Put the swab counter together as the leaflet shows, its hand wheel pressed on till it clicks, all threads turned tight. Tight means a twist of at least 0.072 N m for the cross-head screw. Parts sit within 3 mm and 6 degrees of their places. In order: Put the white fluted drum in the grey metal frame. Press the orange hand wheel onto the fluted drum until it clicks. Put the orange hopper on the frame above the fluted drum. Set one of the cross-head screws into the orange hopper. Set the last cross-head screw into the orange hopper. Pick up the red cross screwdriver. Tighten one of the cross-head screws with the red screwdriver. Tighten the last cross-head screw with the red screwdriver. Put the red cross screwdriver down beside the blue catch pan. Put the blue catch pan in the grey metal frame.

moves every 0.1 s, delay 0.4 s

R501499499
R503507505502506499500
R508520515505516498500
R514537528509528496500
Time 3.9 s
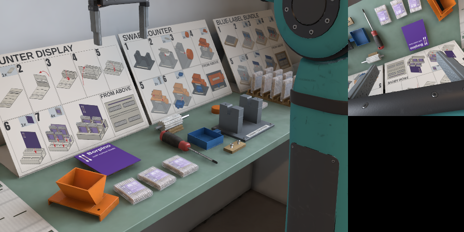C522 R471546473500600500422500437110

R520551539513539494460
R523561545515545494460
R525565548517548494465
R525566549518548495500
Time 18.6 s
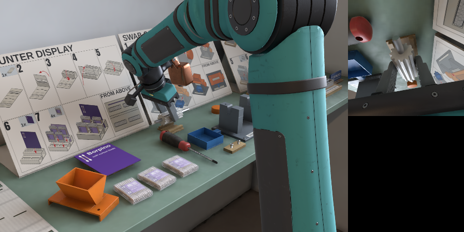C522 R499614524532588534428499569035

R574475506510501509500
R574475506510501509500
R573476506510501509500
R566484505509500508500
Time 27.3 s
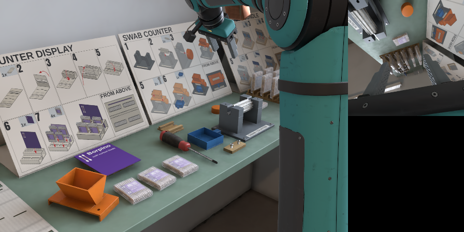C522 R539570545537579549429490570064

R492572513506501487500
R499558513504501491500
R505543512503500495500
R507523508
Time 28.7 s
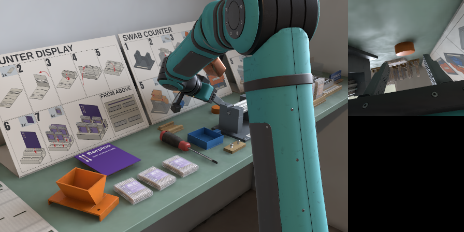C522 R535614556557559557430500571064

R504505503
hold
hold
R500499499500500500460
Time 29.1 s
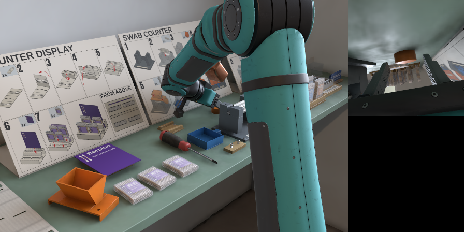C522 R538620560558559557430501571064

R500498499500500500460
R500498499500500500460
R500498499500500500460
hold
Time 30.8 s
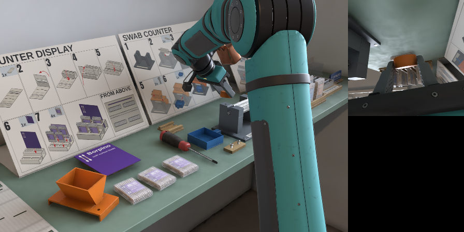C522 R548608562556578529442512580040

R530480477485491558500
R527480475494488560500
R521488474500488555500
R514503476503490545500
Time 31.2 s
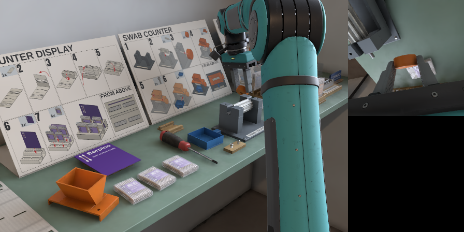C522 R560604559513598488439518577040

R507518481503494531500
R501528486502497517500
R499525491
R498516494
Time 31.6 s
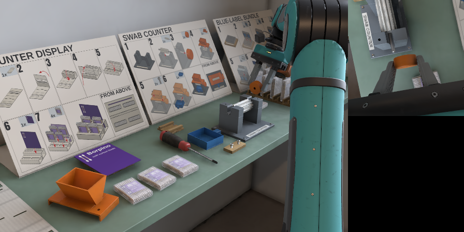C522 R568600551456587477429482568040

hold
hold
hold
hold
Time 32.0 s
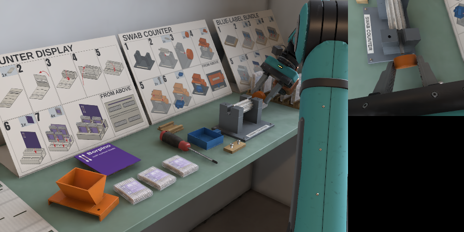C522 R569608547440576476432466565040

R498497497
R497497495
R495497493
R495497493
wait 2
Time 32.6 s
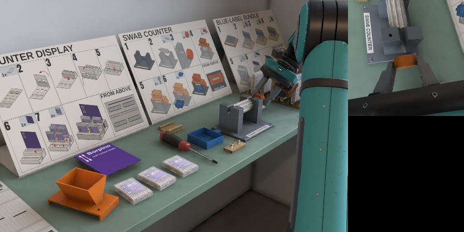C522 R569609547440576477432466565040

R499499498
hold
hold
hold
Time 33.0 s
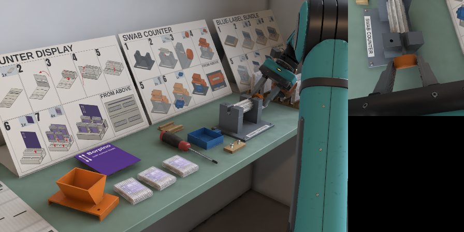C522 R567608545440576477432466565040

R497498496
R495498494
R493498492
R494498492
R496498494
hold
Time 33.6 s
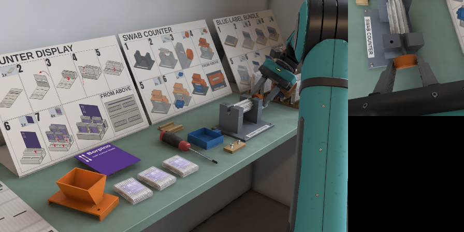C522 R567609545440576476432466565040

R497498496
hold
hold
R499499498
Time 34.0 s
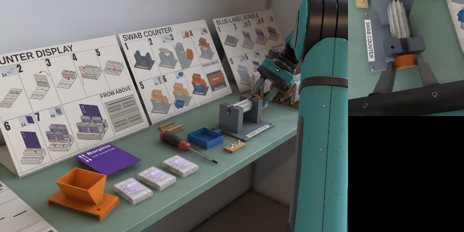C522 R566608543440576477432466565040

R500499499
R502499501
R503498502
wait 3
R500498499
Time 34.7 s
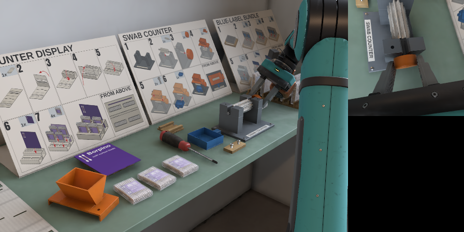C522 R566608543440576477432466565040

R499498498
hold
R499498498500500500517
hold
hold
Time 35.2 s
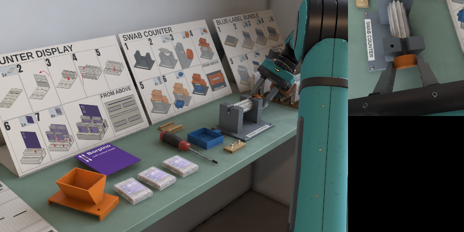C522 R566608544440576476432466565040

hold
hold
hold
R502492499
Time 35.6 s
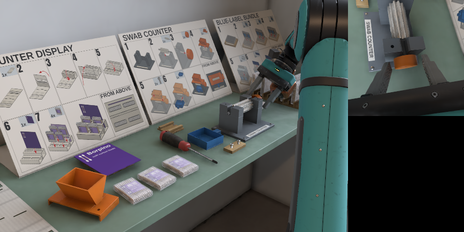C522 R566608543440576476432466565057

R505484500
R509470501
R508461499500499500540
R494463481499498499540
R476472459498497497540
R460483441497496496520
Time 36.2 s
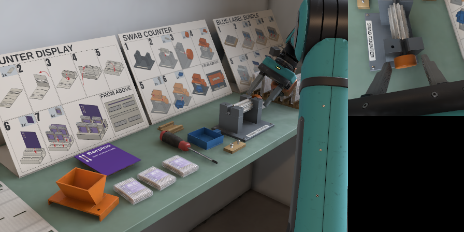C522 R567606544440576476432466565057

R452491433497495495500
R450497431496495494500
R448499431496494494500
R446499432497494494500
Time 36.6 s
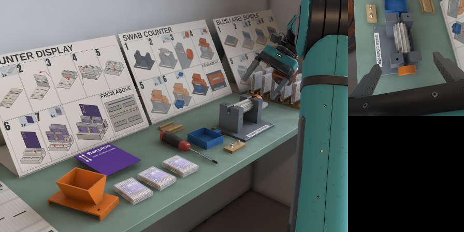C522 R564596537441577474430468564100

R444499434497495495500
R441499436498495495500
R440499438498495495500
R439499439498495494500
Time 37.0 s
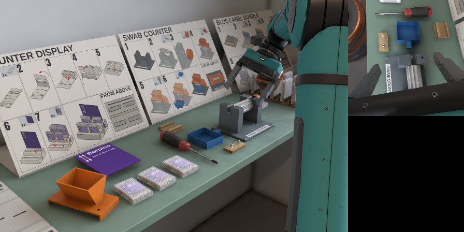C522 R548595515448579468425475561100

R439498440498495494500
R438498440498495495500
R438498440498495495500
R437499441499495495500
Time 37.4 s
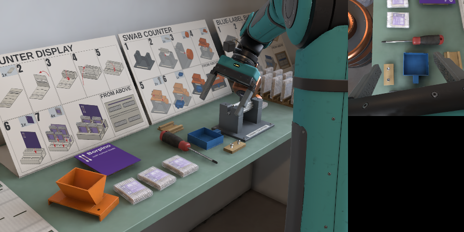C522 R531595497454581464420480557100

R436499442499495495500
R435499444499495495500
R433498446499495495500
R432499448499495495500
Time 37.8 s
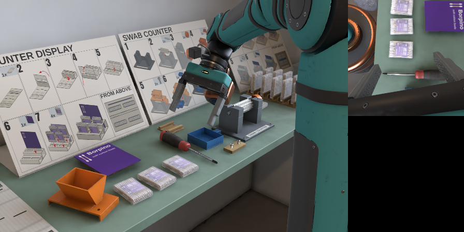C522 R509595475462583459416488553100

R430498450500495496500
R429499451500495496500
R430500453500496496500
R440508456500497497500
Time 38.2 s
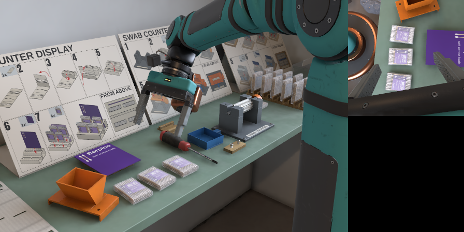C522 R488595457470585456412494547100

R452517461500498498500
R468525469
R481526477
R491519487
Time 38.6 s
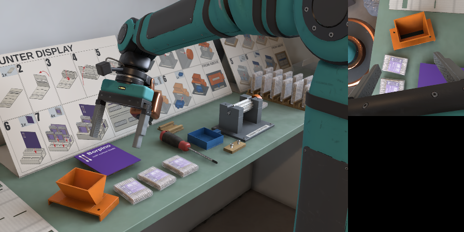C522 R466595442478587455409499542100

R496510493
R499503498500500500500
hold
hold
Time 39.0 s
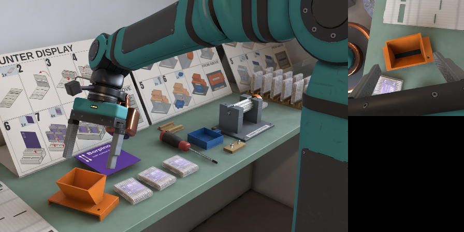C522 R456603431480587455409500541100

hold
hold
hold
hold
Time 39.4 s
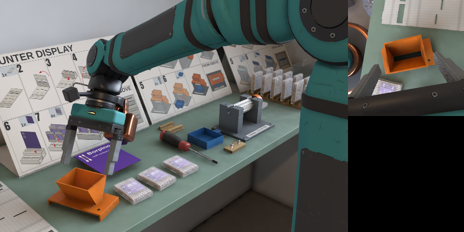C522 R455604431480587455409500541100

R501499500
hold
hold
R498510493
R496520487
R494527483
R494525484
R496517489
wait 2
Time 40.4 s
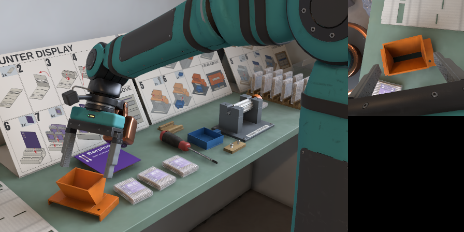C522 R454607429480587455409500541100

R501500499
R501500499500500500460
R501499499500500500460
R501499500500500500460
